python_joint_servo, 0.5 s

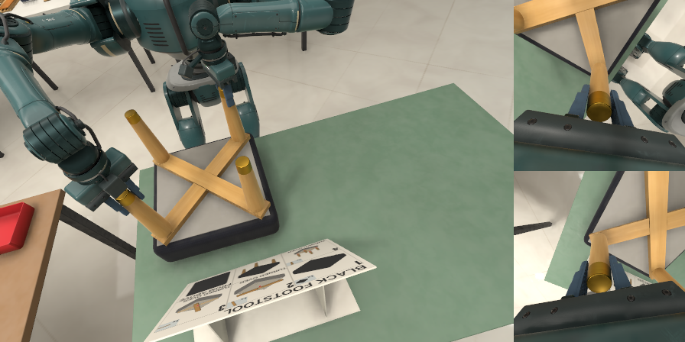R joints 114 17 -129 59 -53 77 166, 596 -171 295, 1 0 -100, -69 73 0, 34. L joints 89 33 -77 124 -84 100 -160, 333 85 295, 0 -1 -100, -95 -32 0, 34. Torso joints 390. Base. Camera 927 110 752, -58 1 -81, 21 97 -14
right.servo_j([1.985, 0.293, -2.253, 1.022, -0.933, 1.348, 2.900])
right.gripper.move(0.034)
left.servo_j([1.558, 0.576, -1.351, 2.160, -1.462, 1.747, -2.789])
left.gripper.move(0.034)
torso.move(0.390)
base.move(0.000, 0.000, 0.000)

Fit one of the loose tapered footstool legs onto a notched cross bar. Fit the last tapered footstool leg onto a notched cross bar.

right.servo_j([1.979, 0.296, -2.252, 1.027, -0.930, 1.340, 2.902])
right.gripper.move(0.049)
left.servo_j([1.552, 0.578, -1.356, 2.166, -1.472, 1.743, -2.798])
left.gripper.move(0.049)
